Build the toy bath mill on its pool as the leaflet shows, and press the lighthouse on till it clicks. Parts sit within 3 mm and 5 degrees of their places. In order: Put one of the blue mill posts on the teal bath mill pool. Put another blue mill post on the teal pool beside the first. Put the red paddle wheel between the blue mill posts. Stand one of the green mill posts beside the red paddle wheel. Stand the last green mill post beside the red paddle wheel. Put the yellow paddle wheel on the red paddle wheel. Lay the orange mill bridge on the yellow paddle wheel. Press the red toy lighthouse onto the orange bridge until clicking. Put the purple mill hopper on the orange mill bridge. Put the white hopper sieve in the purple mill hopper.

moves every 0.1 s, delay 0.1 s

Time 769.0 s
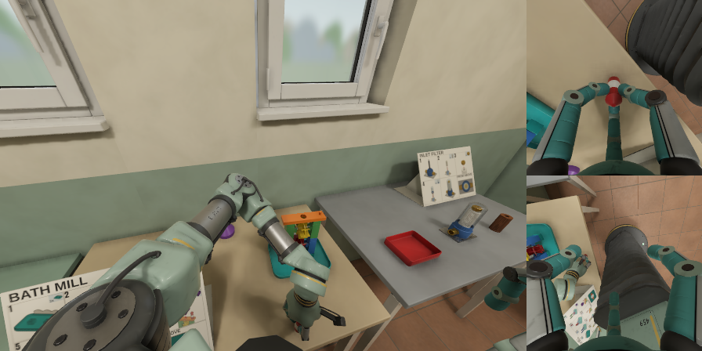C530 R573570268501600502462502407104t500440647i552530646m448530647e622525220 L523660309500600500504500400016t500516648i514492648m485491648e476574354 E541530

Lt500478488i476514483m526515482
Lt500480489
Li477513484
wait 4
L499497499
L499493499
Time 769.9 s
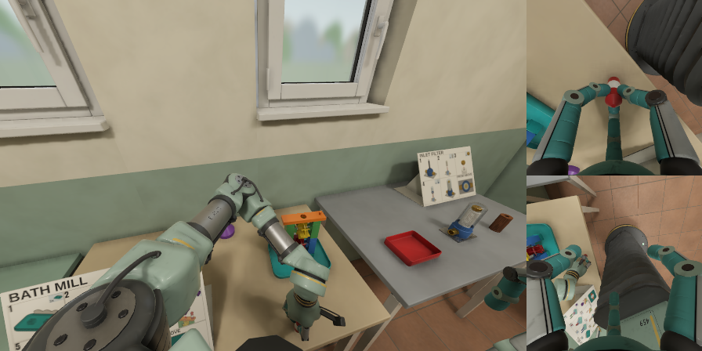C530 R573570268501600502462502407104t500440647i552530646m448530647e622525220 L523660309500600500504500400013t500514646i513493646m487492646e476575354 E541530

L500486499
L500479500
L502472504501499500500
L503466510
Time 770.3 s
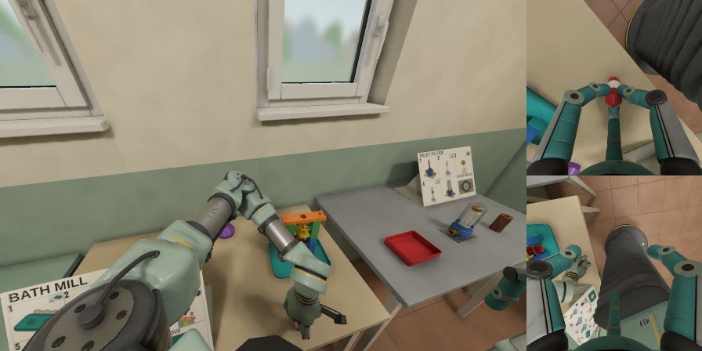C530 R573570268501600502462502407104t500440647i552530646m448530647e622525220 L523655309501600500504500400013t500514646i513493646m487492646e475570354 E541530

L507462519500499500500
L510459527500498500500
L514458534
L515457538500498500500
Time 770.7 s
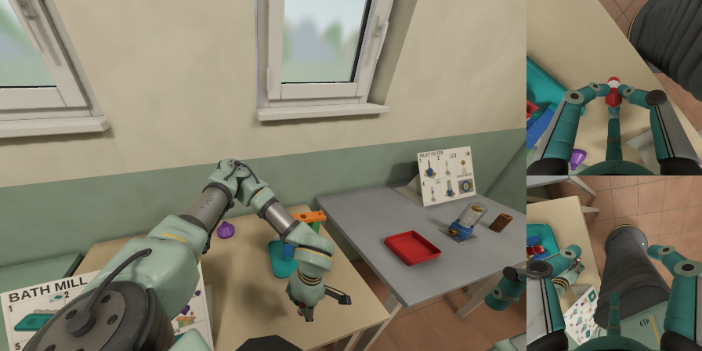C530 R573570268501600502462502407104t500440647i552530646m448530647e622525220 L526641317501600500506500400013t500514646i513493646m487492646e471558356 E541530

L516457540500498500500
L516457541500498501500m523515484
L516457541500498501500
L517457541500498500500
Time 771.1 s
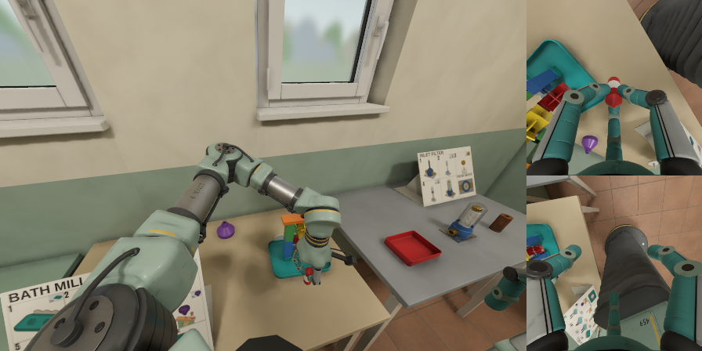C530 R573570268501600502462502407104t500440647i552530646m448530647e622525219 L532626332500600500508500400013t500514646i513493646m487492646e468547355 E541530

L516457541501498500500
L516457541501498500500
L516457541501497500500
L516458541
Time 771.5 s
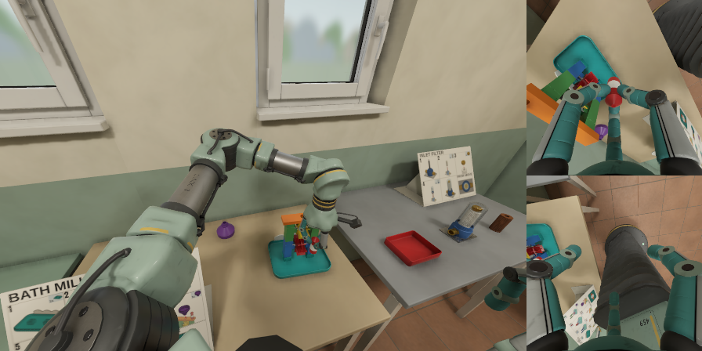C530 R573570267501600502462502407104t500440647i552530646m448530647e622525219 L538612346500600500510500401013t500514646i513493646m487492646e469540354 E541530

L516458541500498500500
L516457540500498500500
L515461538
L513469534501498500500
